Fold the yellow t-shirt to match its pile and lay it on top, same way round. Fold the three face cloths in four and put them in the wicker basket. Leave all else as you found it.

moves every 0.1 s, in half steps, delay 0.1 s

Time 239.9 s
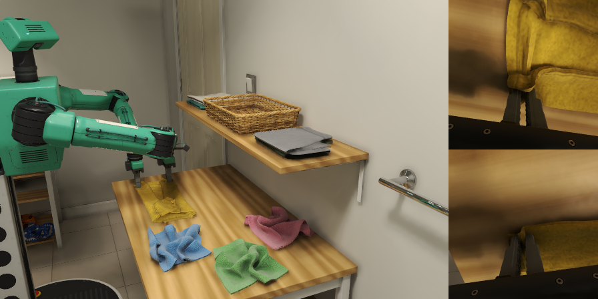C517 R429670670500600501537501407008e439597578 L399670654501600500537500407008e361587734

R510478478504500501500 L508476477
R508472475506500501500 L508472477504500501495
R506470475506500501500 L506472477504500501500
R508470475506500501495 L508472477504500501500
R509470473505500503500 L508472475504500501500
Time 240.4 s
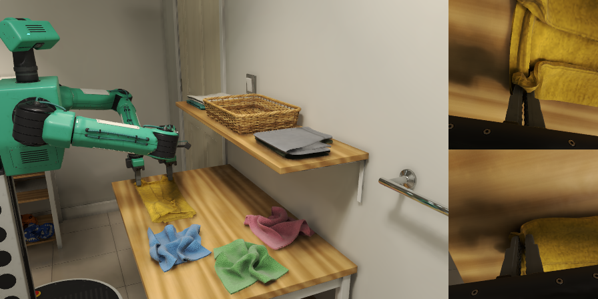C517 R431665665499600504537504407007e443595570 L400664650499600503537503407004e366585731

R509470471505500503500 L511470474505500503500
R510470469507500504500 L512470470505500503500
R512468470508500502500 L512468470506500501500e536480470
R512470468508500502500 L510470467506500501500e536480470
R511470466507500504500 L512470468506500501500
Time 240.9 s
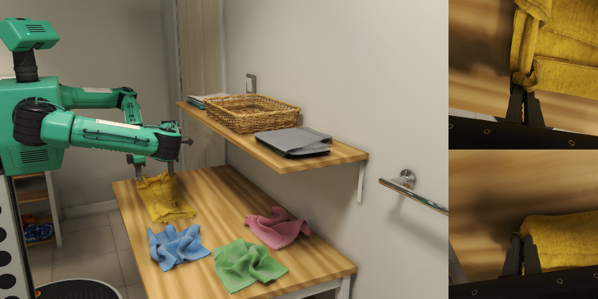C517 R434657657497599510537511408005e447593559 L403657643497600507537508407004e375581724

R511472464507500504500e512488451 L512472468505500503500
R513470464507500504500 L512472468505500503500
R513474464507500504500 L513472464506500501500
R513476464509500504500 L513474464506500501500
R514476462509500504500 L513478464508500502500
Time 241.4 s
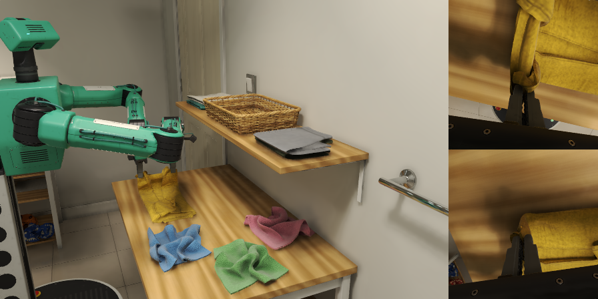C517 R438650648494598517536518409005e450590546 L407649634495599512537513408004e384577715

R514478460510500502500 L513480464508500502500
R514482460510500502500 L514482462506500501500
R514484460509500504500 L514484462505500503500
R514488460507500504500 L515488463505500503500
R514492462507500504500 L515490465508500502500
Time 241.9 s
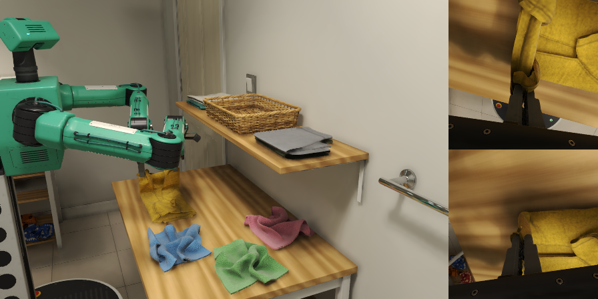C517 R443645638491596525536527411004e450589530 L411644624493598518536520409004e392575703

R514494462509500504500 L513494464508500502500
R514498460509500504500 L513498464506500501500e523496450
R514500460509500504500 L514502462506500501500e523498450
R514504462510500502500e488506448 L513504464506500501500e523502450
R514508460510500502500 L513508464505500503500
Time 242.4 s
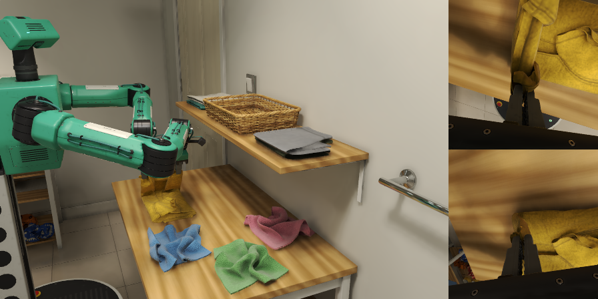C517 R447644627487594533534535413004e448591516 L415643614491597524536526410004e399573690

R514506462509500504500 L513506464506500501500
R511514464507500504500 L511514466506502501500
R513514464507500504500 L512514468506502501500
R513516466510500502500 L512516468506500501500
R513518466510500502500 L512518468506500501500
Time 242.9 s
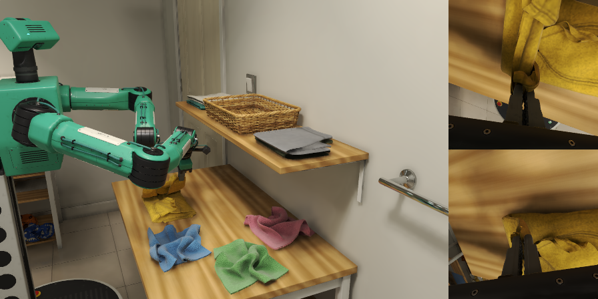C517 R451647617484590540533543416004e443593503 L419646605488595530535532412004e403576677

R512520468508500502500 L512520470506500501500
R512520468507500504500 L509522471506500501500
R512522470507500504500 L509522471506500501500
R510522469506502501500 L509520471504500501500
R509520473506500501500 L509522473504500501500
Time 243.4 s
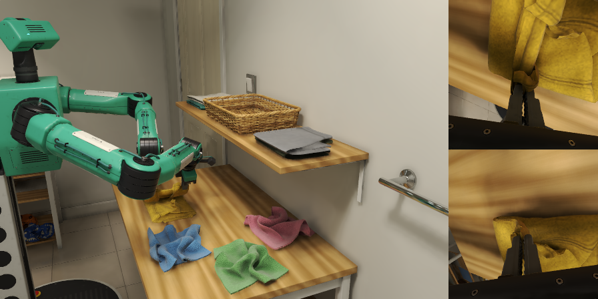C517 R455653608481586547532551420004e438596493 L423652596486593535534538414004e405580664

R509520473506500501500 L508522477504500501500
R508522475506500501500 L510522478504500501500
R508522475505500503500 L509520480504500501500e500510459
R507520479505500503500 L505520479504500501500e499506461
R507518481506500501500 L505520481504500501500e497514462
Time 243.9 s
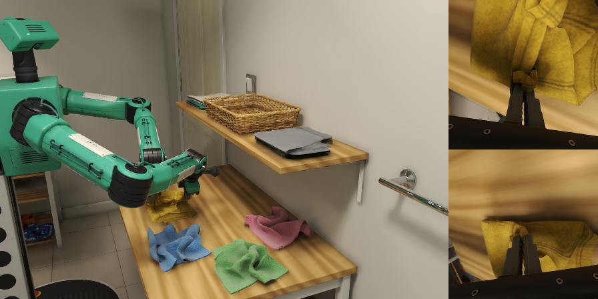C517 R458659601480583552531555423004e434598487 L426658590485591539534542416004e405584654

R505518481504500501500 L506520483e496520468
R504516483504500501500 L505516487502500500500e497514470
R502512492 L502510492
R500502498
L498498501
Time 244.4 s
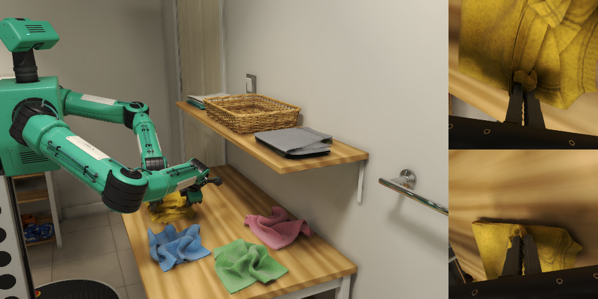C517 R460664596479581555530559425004e431600484 L427663585484590541533544417004e404587646

hold
hold
hold
R498498501500500500510 L498498501500500500510
R498498501500500500509 L498498501500500500509
hold
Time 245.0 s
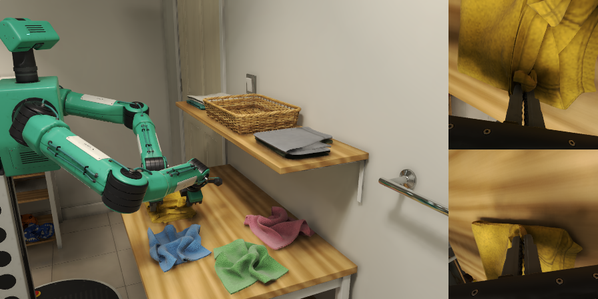C517 R460664596478581555530559425007e431600484 L427663585484590541533544417008e404587646

hold
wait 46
R499496498495500497509 L499496498496500499509
R501490494486502490500 L502492492491500496500
R502488490481502485503e513476507 L502490490485500492506
R502494490479500484500e514476510 L500494492483500494500
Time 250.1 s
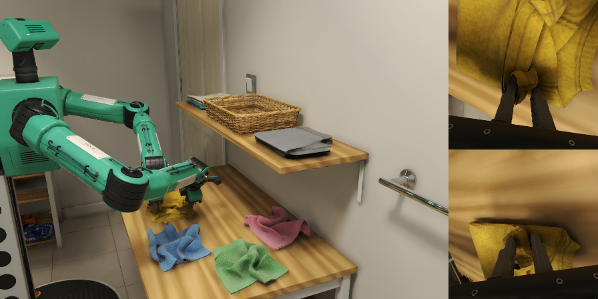C517 R460663596481584551531555422022e432599484 L428663585485591538534541415022e404586647

R502498492479500486500 L500498492481500493500
R501498494479502486500 L502500492481500493500
R502498492479502486500 L502500490483500494500
R501500488479502484500 L502500490485500494500
R501502486481502485503 L503500488485500492500
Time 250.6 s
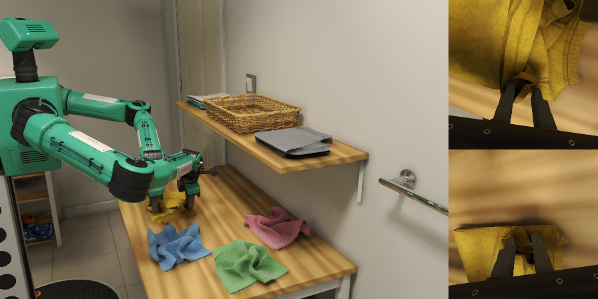C517 R461663593493594534536534413024e436594487 L429662582491597523536525410024e404587655

R503502486483502485500 L503500488485500492500
R504502484483502484500 L504502483485500494500
R508504475483502479500 L508504475485500494500
R510504467484502482500 L510504467487500495500
R511502466488502489500 L511504466489500495500
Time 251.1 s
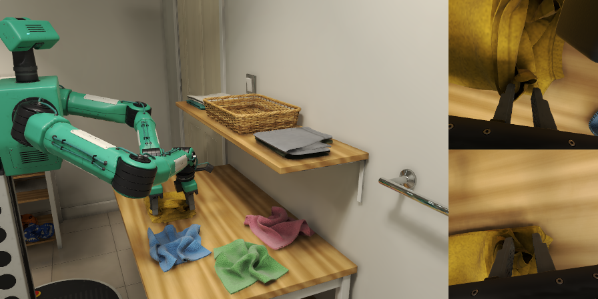C517 R463664588509598518538514409027e437592489 L431663577496599510537510408024e404589658

R511502466493502496500 L513504466e500504473
R510500467 L512500470
R509494471498500500497 L509494473
R507486479 L505486479
R503480486500500500495 L503480486498500500496
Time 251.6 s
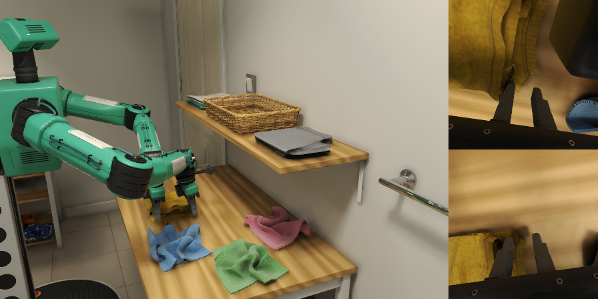C517 R466665579514598512538506408025e435591484 L434664569498600505537505407024e404590652

R502474492 L502474492
R499478498 L501478496
hold
L498496501
hold
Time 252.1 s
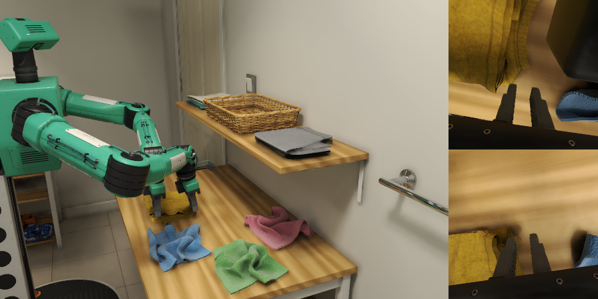C517 R467660577514598512538506408020e434589482 L435660566498600504537505407020e404588650

hold
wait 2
R492486516497500497493 L492488515499500498492
R485478533495502497489e522492534 L486480530497500497488
R481482545494502499500e526496544 L484480541
R480492547494500500500 L483488543496500499500
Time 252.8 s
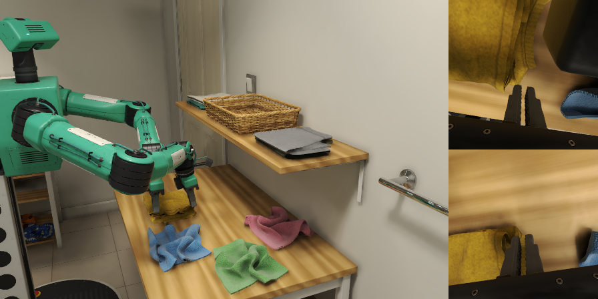C517 R465658582515598510537504407007e436588485 L433657570499600503537503407006e404587655

R478498546493500502500 L483498543
R478502546495500505493 L482502547498500500493e493500552
R479506544496500507500 L481506545e492500548
R482510541496500507500 L484510541498500500500e491504543
R483520535493500511500 L485522533e492510531
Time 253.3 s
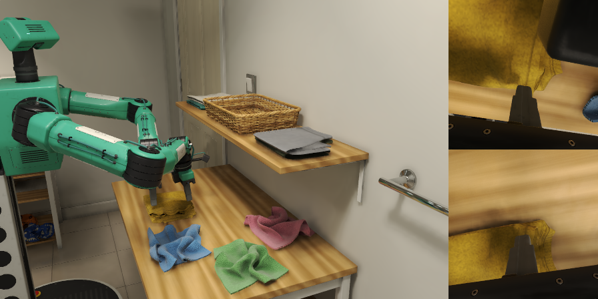C517 R460658594511599505537501407000e442590498 L429658582500600500537500407000e403587668

R487532526492500516500 L489532526
R492540515494500515500 L494542515
R495540505498500510500 L496542507
R496526501 L497526503
L498508501
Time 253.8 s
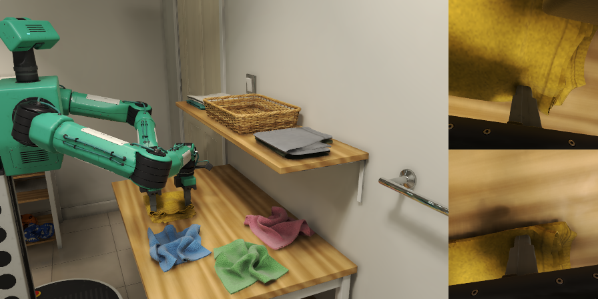C517 R458668598500600500537500407000e444595507 L428667587500600500537500407000e401591673

hold
hold
L498500500
R498502501 L498502500
R498506501 L498506500
R498506501
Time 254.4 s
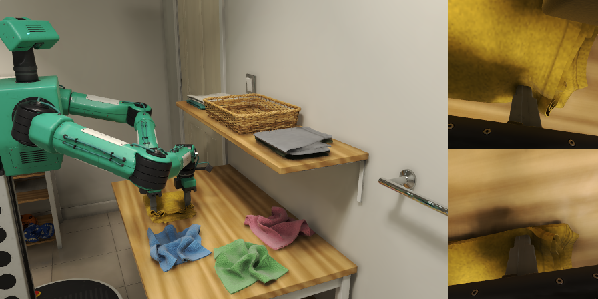C517 R458669598500600500537500407000e444595507 L428668587500600500537500407000e401592673

hold
L498502501
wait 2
R493502494500506500500 L490502500500506500500
R486502488500512500500 L482504500500512500500
R482502483500514500500 L475502500500514500500
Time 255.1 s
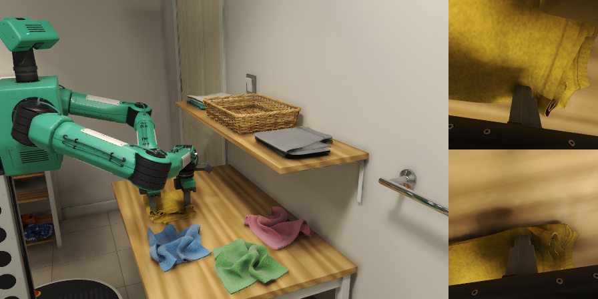C517 R458669598500600501534500406000e444596507 L427668587500600500534500406000e401592673

R480502483500516500500 L475502502500516500500
R477502484500518500500 L472502503500516500500
R477502484498518500500 L472502505500518500500
R475502484498518500500 L470502505500520502500
R473502483500520500500 L469502507500520502500e500494508
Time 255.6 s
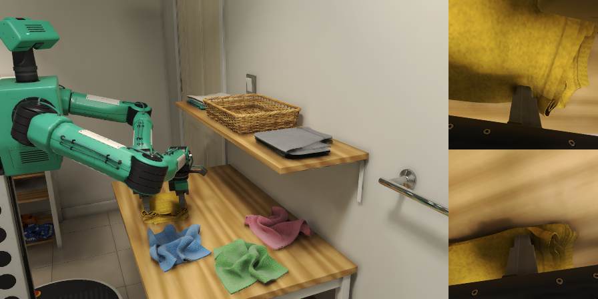C517 R453669593501600500520500402000e442596502 L421668587501600500519500402000e401592675

R471502483500520502500 L468502506500520500500
R469502482500522502500 L467502508500520500500
R467504484500522500500 L467502510500522500500
R465504483500522500500 L466502512500524500500
R465502485500524500500 L466502514500524502500
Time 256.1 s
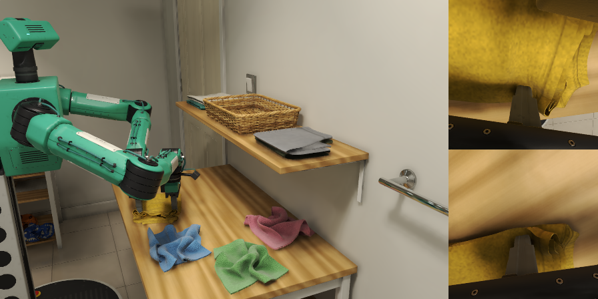C517 R446669589501600501500501400000e440598497 L414668589501600500500500400000e400590678

R464504487500524502500 L466502514500524502500
R462504488500524502500 L465502516500524500500
R462502488498526500500 L464502520502526500500
R459504490498526500500 L466502522502526500500
R457504491500526502500 L468502523500526502500
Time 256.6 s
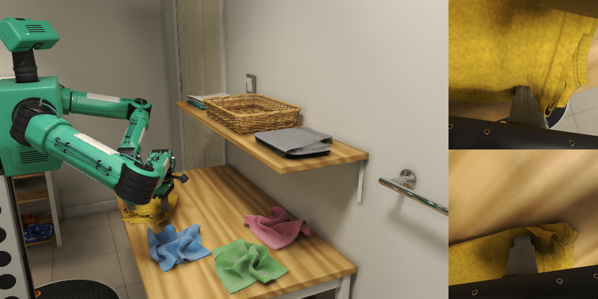C517 R437669586501600500478501402000e437599494 L405669593501600500478500402000e399589682

R458502494500526502500e495506495 L468502523500526502500e495488519
R458504496500526500500 L469502525500526500500
R457504498500526500500 L469502525500526500500
R457504500500528502500 L470502528500526500500
R458504502500526502500 L472502530502526500500
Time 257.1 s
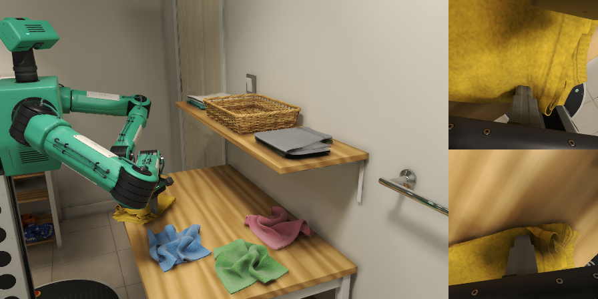C517 R427669584501600501456501410000e436602492 L398669599501600500456500410000e398586687

R458504504500526500500 L474502531502526500500
R457504506500526500500 L476502531500526502500
R457504506500526500500 L478502532500526502500
R459504508498524501500 L479502534500526500500
R460504511500524502500 L480500532502524500500
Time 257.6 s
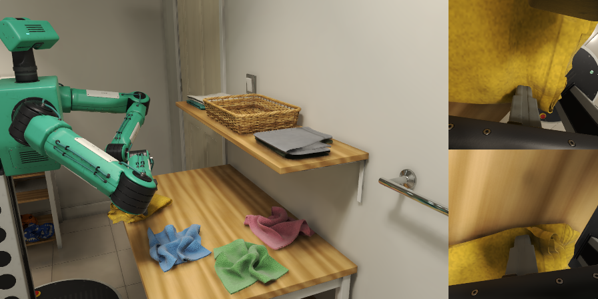C517 R417669585501600501436501423000e434606494 L393669606500600500436500423000e396584693

R462504511500524500500 L482502533502524500500
R464504512500524500500 L484502533500524500500e491482520
R466504514500522500500 L486500532500522500500
R468504515500522502500 L488502532500522500500
R468504515500522502500 L488502530500522500500
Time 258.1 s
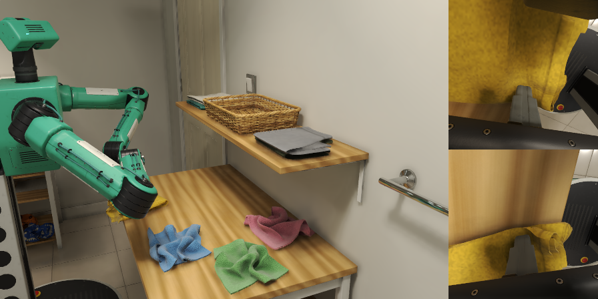C517 R409669589501600501421501438000e434612498 L389669614500600500421500438000e394579699

R469504515500520500500 L489500528502520500500
R471504516500518500500 L491502529502518500500
R473504516500518500500 L493502527500518500500
R475504517500518500500 L493500527500518500500
R478504515500516500500 L496502526500516500500
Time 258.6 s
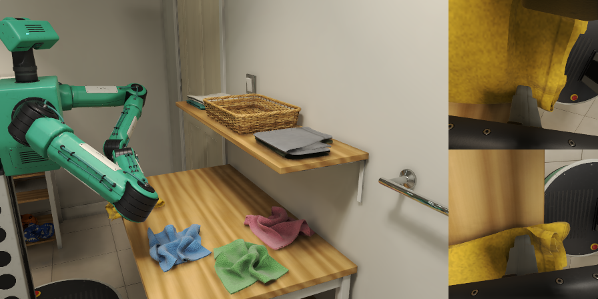C517 R402669592501600500412501453000e433617504 L387669621500600500412500453000e391576705

R478504515500516500500 L496502524502514500500
R480504514500514502500 L497500522502514500500
R487504509500508502500
L499502506
hold
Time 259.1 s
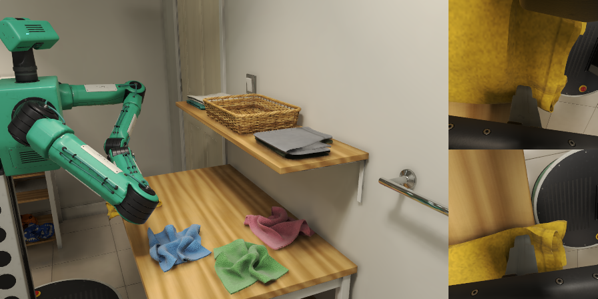C517 R399669595500600500407500463000e432621509 L387668625500600500407500463000e389573709

hold
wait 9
R500476502499500496500 L500472502499500496500
R501450502500500492510 L501446502496500491510
R503446505500502485506e524476529 L503444503494502484506
R505456505498502483512e530466536 L505458503491502479503
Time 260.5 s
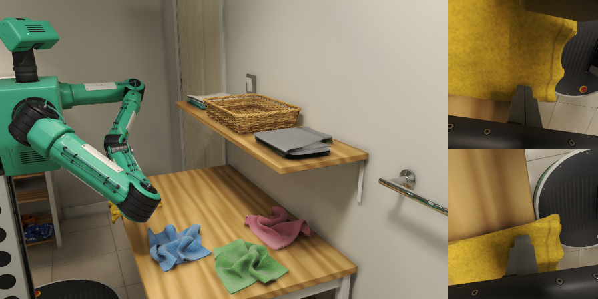C517 R399664595503600500407503463000e434620510 L387663626503600499407503463009e388570710

R511464507497502479500e535458542 L509466506489504477500
R515468508498502477519e534452546 L512470509490504475513
R516474508496502476500e534452548 L514474510490504475500
R516478508495502478510e531450549 L514478510488504474509
R516484508497502479500e527448548 L516484510488504472500
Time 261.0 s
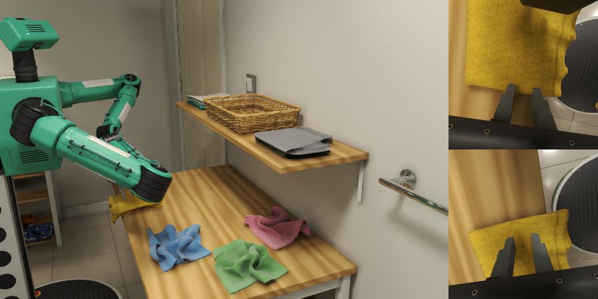C517 R403655597522598498409520465024e442609522 L390654627524597490408519465024e381566719

R515488508498502477507e523452549 L516490510490504473507
R515492506498504477500e518456550 L515494508490506475500
R515496506497506479507e514458551 L513496507489508477507
R513496505497506481500e512456552 L511496505489510477500
R511496505495506478506e511458556 L513496505490512475507
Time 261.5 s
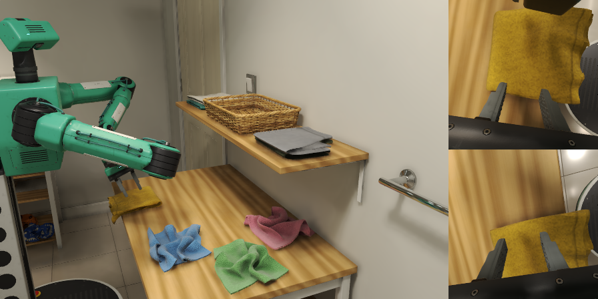C517 R407652599541591494413537467048e448597535 L395651630545587478413536467047e371571728

R513496505495506478500e506460559 L513496507490512475500
R513496507497506479506e504458559 L513496507487510476506
R513494505497506479500e502456558 L513496505487510476500
R513494505497506479506e501458556 L513496505490510475505
R513496505497508479500e496462559 L511496505490512475500
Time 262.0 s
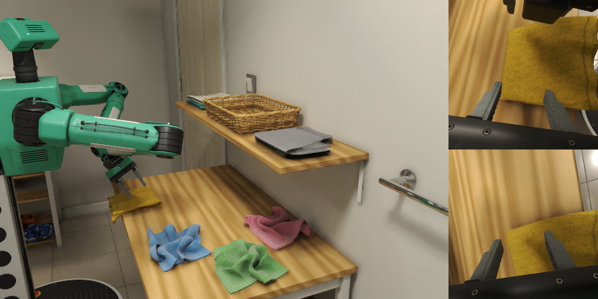C517 R411652601558581488420552470060e450586551 L399650632559572464419552471060e358578737

R511496505497508481505e491462560 L511496505489512477505
R511496505497506479500e489462561 L511498505489510477500
R511494505497506481500e486464558 L511498505489510477500
R508496502497504487500e491478535 L506498501494506484500
hold
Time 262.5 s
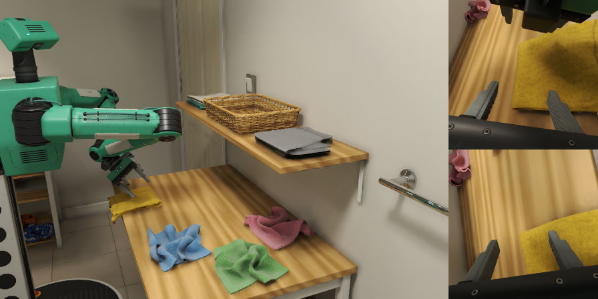C517 R414651603571568482430566473071e447576567 L402650633569554452429565473070e343587743

L501500496
hold
hold
hold
B496500500
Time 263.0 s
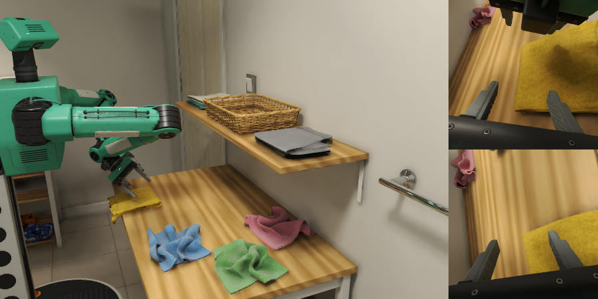C517 R415651603572566481431567473071e447575569 L403650633570552451431567473070e342588744

L499498498 B485501499
B470502499
B457503498
B447504498
B442504498
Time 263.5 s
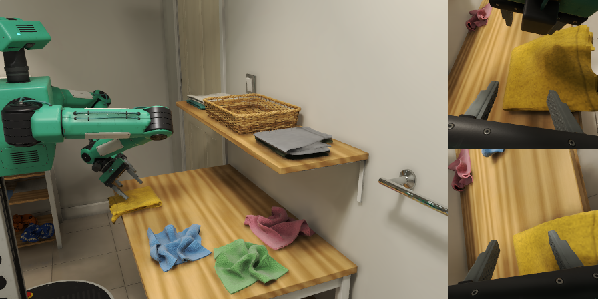C517 R404651599572567481431567473071e436575565 L392650630570552450431567473070e332588740

B443504499
B449504499
B459503499
B473502499
hold
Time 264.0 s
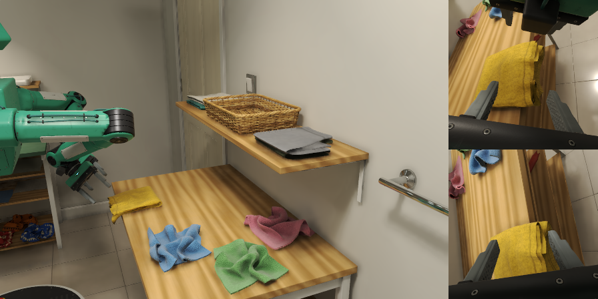C517 R377651590572566481431567473071e409575556 L365650621570552450431567473070e306588732

hold
hold
hold
hold
hold
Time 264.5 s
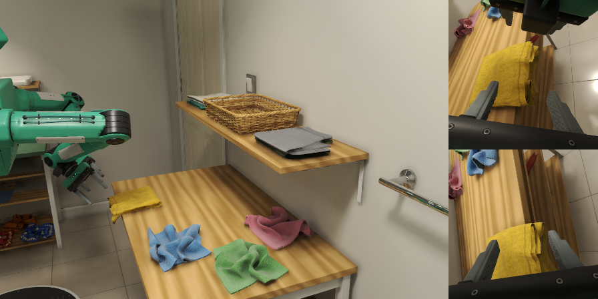C517 R376651589572567480431567473071e407575555 L364650620569552450431567473070e304588731

hold
hold
hold
hold
hold
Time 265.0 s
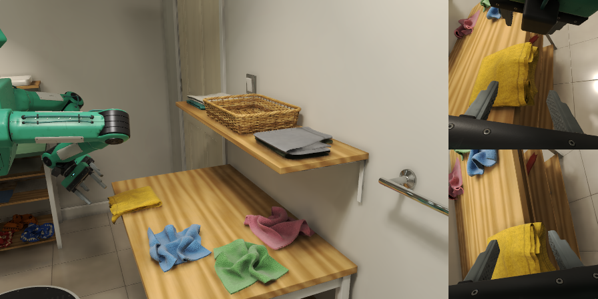C517 R375651589572566480431567473071e407575555 L363650620569552450431567473070e303588731

R493520488504500491514e491498527 L492520490504500491515
R491542477509498482523e476492562 L488542481507500481524
R493550478510498478500e463496582 L488552481508500477500
R498550483508498477505e467516568 L493552488510498476505
R501552488507500479500e475544541 L498554491510498478500
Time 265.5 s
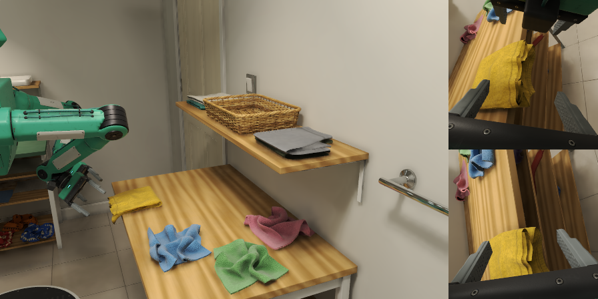C517 R374659586580557485441577477099e403575566 L361659617576545452440577477099e302599728

R504554491509500482500e480556524 L501554494509500482500
R505556495509500482500e475556525 L503556497507502481500
R504552499506500483500e475546527 L502552499506500483500
R502532500e484526517 L500534500504500491500
R500512498500500498503 L500512498503500497503
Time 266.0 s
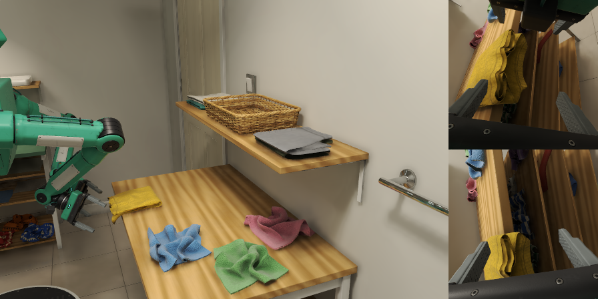C517 R375674585589544488455587482099e395588575 L362673617583534455454587482099e299614723

L500500498
hold
hold
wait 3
L501498496
hold
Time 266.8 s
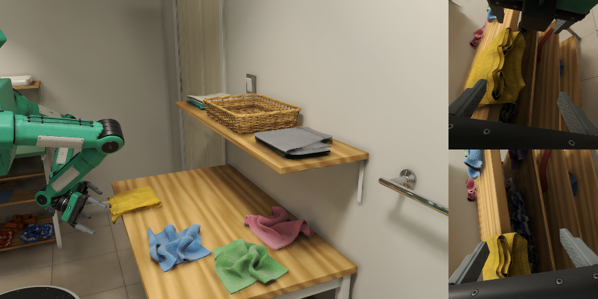C517 R375674585589544488454587482102e395589576 L362674617583534455455587482102e299615722

hold
hold
L506500501506492491500
L513500505512484484500
L517502506516480483500
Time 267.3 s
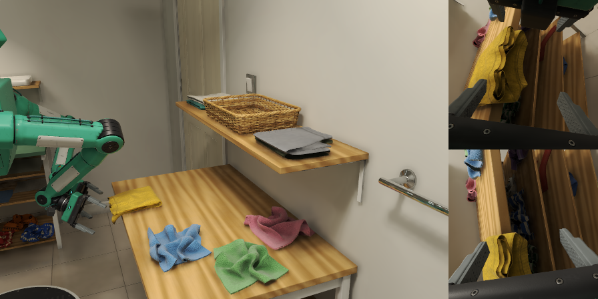C517 R375674585589544488454587482102e395589576 L363674617586532459459590483102e299616722

L519500505517480482500
L521502505517480482500
L523502506515480481500
L528502505513480481500e519534466
L531500501513482481500
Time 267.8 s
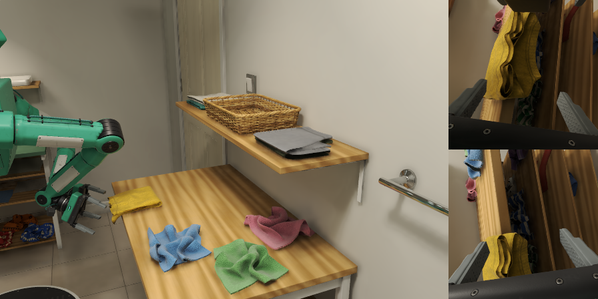C517 R375674585589544488454587482102e395589576 L369674619596521480477597491102e300626714

L537498499513482481500
L541498500511484482500
L544498499507490489500
L550498498e527500482
L554498497e532492487
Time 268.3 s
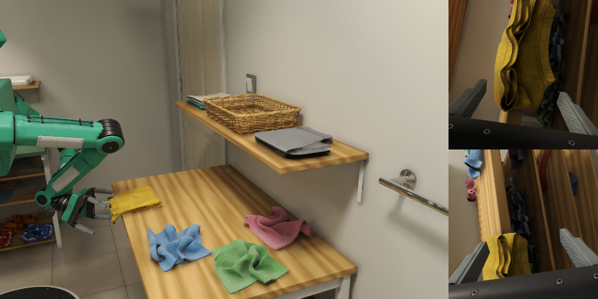C517 R375674585589544488454587482102e395589576 L380674619599508494492600497102e306633706

L554498499e530490489
L533498498e518494492
hold
L500498498500500500500
hold
L498496500500500500496
